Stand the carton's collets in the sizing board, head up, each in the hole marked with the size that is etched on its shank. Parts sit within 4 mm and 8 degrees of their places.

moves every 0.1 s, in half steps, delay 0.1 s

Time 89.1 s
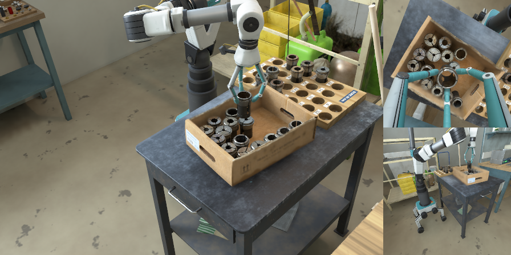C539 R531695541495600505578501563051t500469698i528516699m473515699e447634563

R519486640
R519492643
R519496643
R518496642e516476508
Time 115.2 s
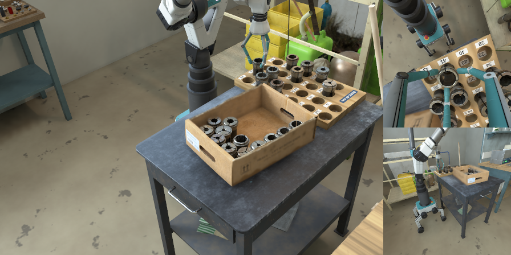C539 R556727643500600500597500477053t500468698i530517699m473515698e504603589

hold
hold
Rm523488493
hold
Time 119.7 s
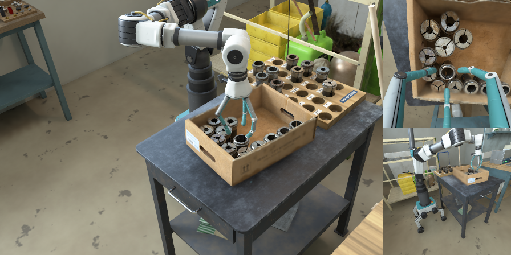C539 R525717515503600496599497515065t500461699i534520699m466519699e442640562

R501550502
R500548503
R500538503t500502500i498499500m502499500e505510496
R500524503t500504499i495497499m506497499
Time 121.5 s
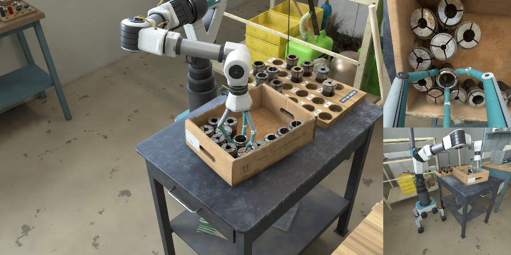C539 R526728515503600496599498515050t500469699i527515699m472516699e442642561

R501406504
R501378504e503464510
R502366509e509458511
R510372533e508454514
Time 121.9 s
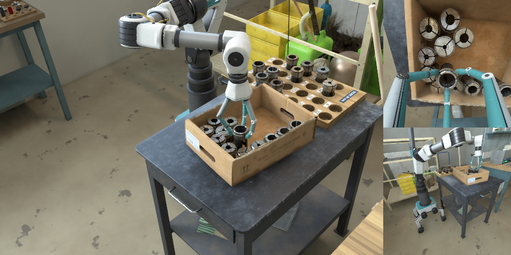C539 R526713515503600495599498515050t500469698i527516699m472516699e442637563

R520390563e504458515
R529422597e500466513
R534450616e500474510
R536474629e502478509
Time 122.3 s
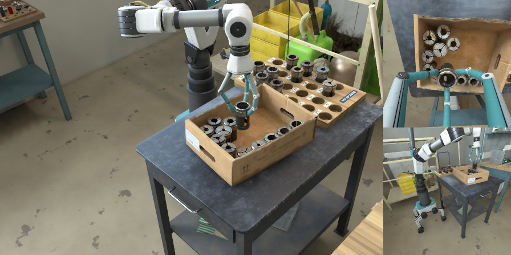C539 R529695526503600495599498515050t500469698i527516699m472516699e442630565

R539488633e508480507
R540492634503500500500e512480506
R540494634m527485491e519478505
R540496634e526472507
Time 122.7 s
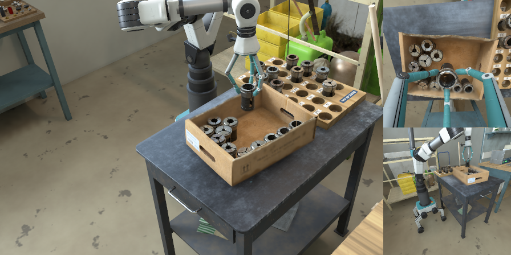C539 R536694548502600495599498515050t500469698i527516699m472516699e444626567

R540496634e532470508
R539496633e537468509
R539494633e544466511
R540494634e550462514
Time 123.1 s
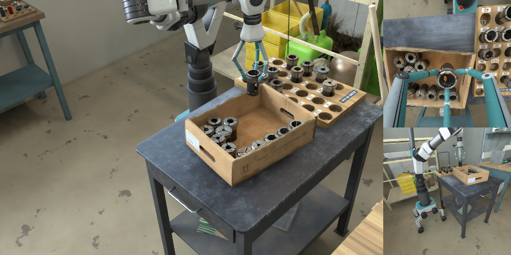C539 R543694571502600495599498515050t500470698i527516699m472516699e451619569

R540496634e556460516
R540496634503500500500e562458520
R539496633e567458523
R539496633e572458530
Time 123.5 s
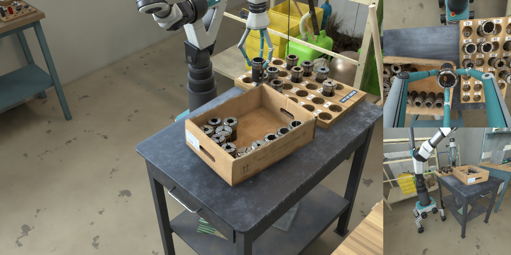C539 R550694593502600496599498515050t500470698i527516699m472516699e463611573

R540496634e576458534
R540496634e579460539
R540494634e582460545
R537496634e583462549
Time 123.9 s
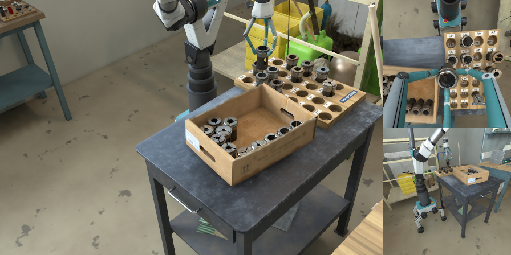C539 R557694616502600496599499515050t500470698i527516699m472516699e478603580

R539496633e585466555
R539500633503500500500e586470560
R539504630e587474564
R536514619e581482561
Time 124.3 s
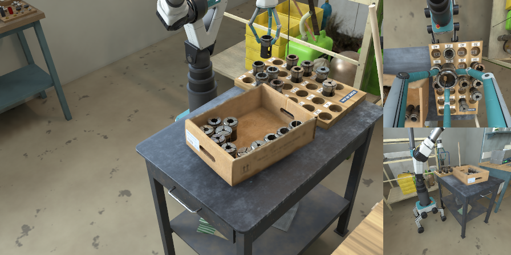C539 R564694639502600496599499515050t500470698i527516699m472516699e494596592

R530524602t500518496i473486491m527486491e572490552
R519526569
R510524538
hold
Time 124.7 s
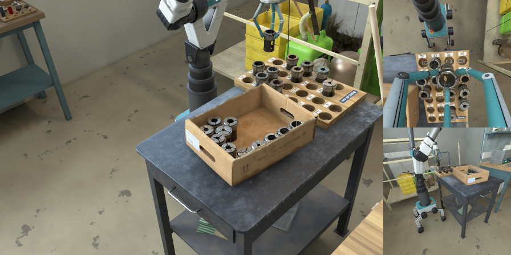C539 R570698654501600497599499515050t500470698i527516699m472516699e505595600

R499506506
hold
hold
hold
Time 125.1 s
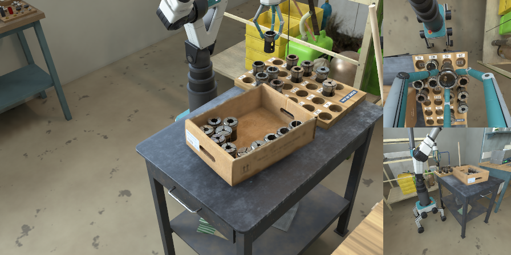C539 R570700655502600497599499515050t500470698i527516699m472516699e505595600

R498512504
R498530504499500498500
R497564505498500497500e523510507
R497588505496500495500e534512514
